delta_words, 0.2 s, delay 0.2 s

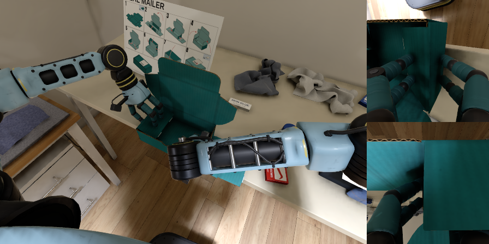R 72 495 292, 31 75 59, -88 0 47, 0, tips 19 -5 131, 19 9 130, -19 2 128, -19 -13 130. L -106 475 386, 39 89 -22, -78 45 44, 36, tips 18 24 131, 19 -28 131, -19 -28 131, -19 25 131. Base. Head 20 52. Camera 1304, 0 79 62, 100 0 0

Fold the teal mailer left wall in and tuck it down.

R right 1 down 5 away 1 tipaway 0t501507497i498489496m498495498r498505499 L left 3 down 15 near 4 tipaway 9 tipleft 16 close 17t500495498i500512497m500512498r500492498 B500500500
